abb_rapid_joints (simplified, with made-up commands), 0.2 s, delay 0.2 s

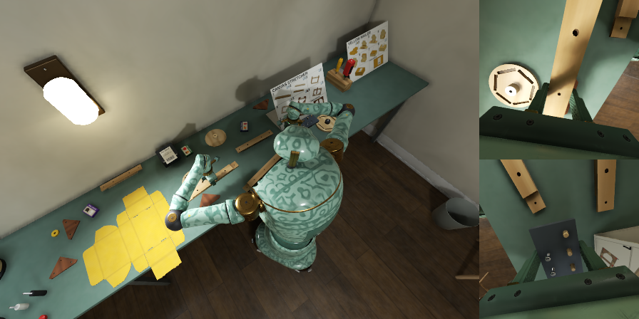R joints 84 65 -66 130 -136 124 -71, 412 -272 897, 1 0 -100, 100 0 1, 72. L joints 101 71 -84 129 -126 113 -64, 409 297 898, 0 0 -100, -100 -8 0, 40. Torso joints 218. Base. Camera -169 362 1999, 47 -21 -86, -54 -84 -9
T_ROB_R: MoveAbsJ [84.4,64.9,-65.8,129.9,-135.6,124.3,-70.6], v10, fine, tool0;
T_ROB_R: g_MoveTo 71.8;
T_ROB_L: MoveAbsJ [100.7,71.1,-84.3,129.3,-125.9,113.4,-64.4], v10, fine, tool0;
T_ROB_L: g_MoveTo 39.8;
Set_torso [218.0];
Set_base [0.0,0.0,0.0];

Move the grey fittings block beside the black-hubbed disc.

T_ROB_R: MoveAbsJ [75.3,66.2,-68.7,128.9,-140.1,114.6,-67.2], v200, fine, tool0;
T_ROB_R: g_MoveTo 61.7;
T_ROB_L: MoveAbsJ [100.7,71.1,-84.3,129.3,-125.9,113.5,-64.4], v10, fine, tool0;
T_ROB_L: g_MoveTo 29.6;
